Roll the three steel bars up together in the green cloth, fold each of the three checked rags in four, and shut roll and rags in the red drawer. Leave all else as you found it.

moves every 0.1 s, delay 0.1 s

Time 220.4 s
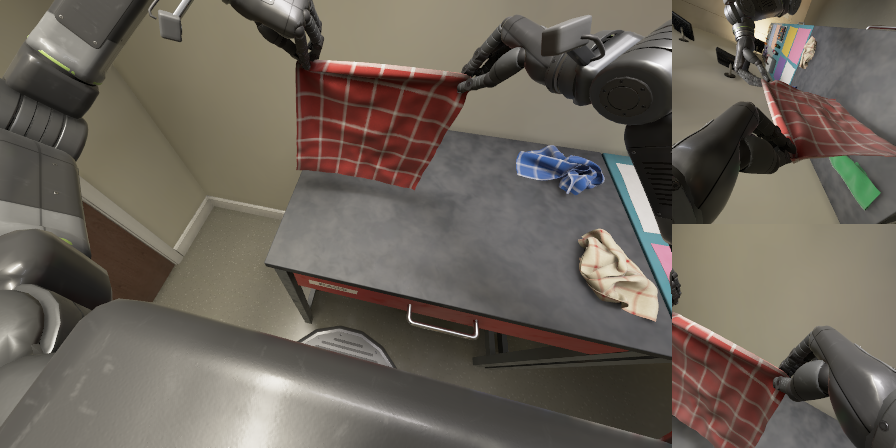C558 R549555355459580543502453588000t514537625i517549625m504550627r487547622l472549609e616574268 L483555370531586541409514540000t511459625i522453624m504450626r487453622l473451610e397550317 E514558

hold
hold
hold
hold
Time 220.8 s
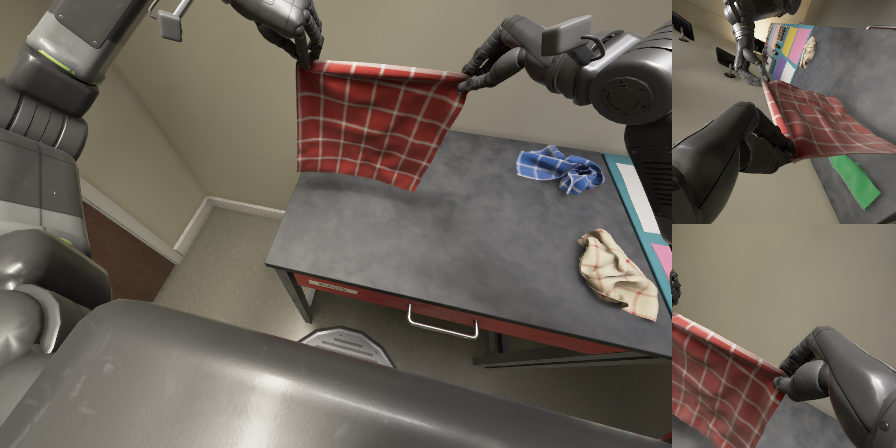C558 R549555355459580543502453588000t514537625i517549625m504550627r487547622l472549609e616574268 L483555370531586541409514540000t511459625i522453624m504450626r487453622l473451610e397550317 E514558

hold
hold
hold
hold
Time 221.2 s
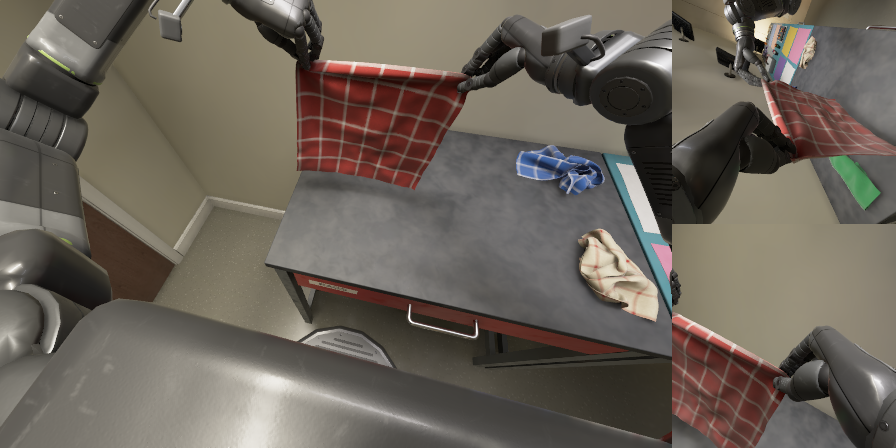C558 R549555355459580543502453588000t514537625i517549625m504550627r487547622l472549609e616574268 L483555370531586541409514540000t511459625i522453624m504450626r487453622l473451610e397550317 E514558

R504500504 L503500504e504497503
R507502510500500499500 L506501511499500500500e509497506
R511504518500501499500 L510504518e515497510
R512507522500501498500 L512506523498500501500
